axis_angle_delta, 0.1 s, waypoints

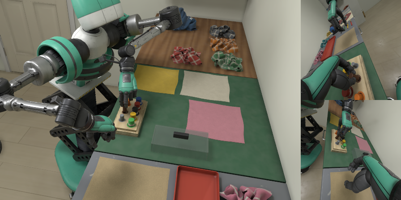R 447 -398 977, 0 1 -100, 24 97 1, 33, tips 15 23 125, 23 71 126, 6 71 125, -10 40 66, -21 39 59. L 350 -128 924, 0 0 -100, -59 81 0, 9, tips 14 -33 124, 24 -54 125, 6 -59 126, -10 -43 55, -22 -42 51. Base. Camera 889 -875 1643, -38 70 -60, 86 51 5

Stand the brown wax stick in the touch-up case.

right position: 0.0 0.1 0.0; gripper: 3.3; thumb: 0.0 0.0 0.0; index: 0.0 0.0 0.0; middle: 0.1 0.0 0.0; ring: 0.0 0.0 0.0; little: 0.0 0.1 -0.1
left position: 0.0 0.0 0.0; gripper: 0.0; thumb: 0.0 -1.3 -0.4; index: -0.2 0.7 -0.3; middle: -0.1 0.8 -0.3; ring: 0.0 0.0 0.0; little: 0.0 0.0 0.0
base: 0.0 0.0 0.0
